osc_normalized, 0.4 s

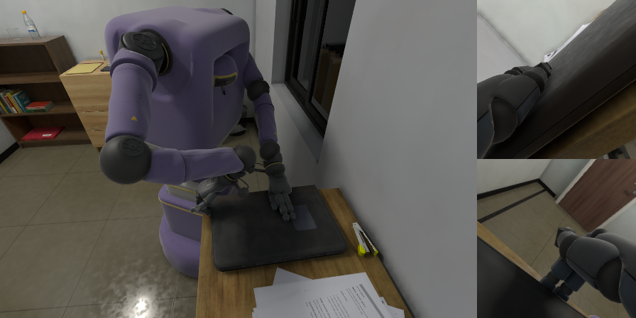R 279 -358 18, -6 -4 -100, -88 -46 7, 0, tips 44 84 67, 26 41 107, 7 41 107. L 471 -252 -25, 24 -36 -90, -52 74 -44, 25, tips 46 -90 63, 26 -130 85, 7 -130 85. Camera 551 -752 569, -31 73 -61, 93 38 -3

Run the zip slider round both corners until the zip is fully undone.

[0.152, -0.258, -0.003, -0.024, 0.056, -0.024, 1.00, 0.000, 0.000, 0.000, 0.000, 0.000, 0.000, 0.000, 0.000, 0.000, 0.000, 0.000, 0.000, 0.000, 0.000, 0.000, 0.77, 0.000, 0.000, 0.000, 0.000, -0.007, -0.005, 0.000, -0.005, -0.006]
